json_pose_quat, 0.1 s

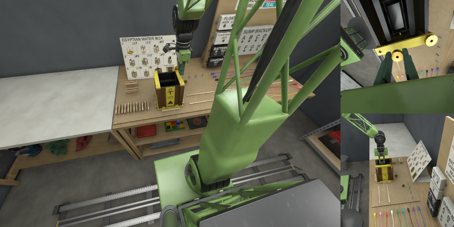R 538 -20 219, 1 0 -100, 100 -8 1, 26. Camera 11 177 599, 57 -15 -81, -25 -97 0
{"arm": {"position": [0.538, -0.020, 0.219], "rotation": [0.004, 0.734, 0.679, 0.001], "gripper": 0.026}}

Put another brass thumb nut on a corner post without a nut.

{"arm": {"position": [0.531, 0.006, 0.227], "rotation": [0.000, 0.636, 0.772, -0.002], "gripper": 0.014}}
